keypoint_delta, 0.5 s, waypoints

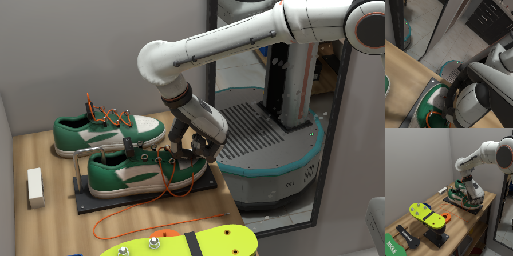R -7 857 961, -24 97 -8, 94 25 22, 0, tips 25 58 154, 26 76 156, 9 62 94, -14 58 84, -30 58 76. Base. Camera 918, 0 62 78, 100 0 0

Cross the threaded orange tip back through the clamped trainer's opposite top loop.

R482468473467483481474492480t503518489i504483490m500502496r499502496l500502496 B500500500
